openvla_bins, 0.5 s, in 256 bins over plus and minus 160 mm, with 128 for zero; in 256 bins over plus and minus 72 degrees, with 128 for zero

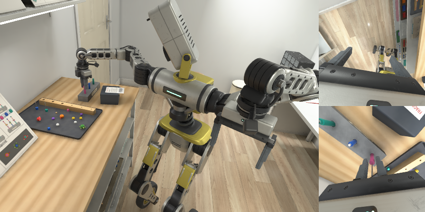R -467 -122 1374, -10 85 52, 73 42 -55, 23. L 193 116 559, -10 85 52, -81 -37 46, 110. Base. Camera 742, 10 -85 -52

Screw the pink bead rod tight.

128 128 128 128 128 128 21 128 128 128 128 128 128 255 128 128 128
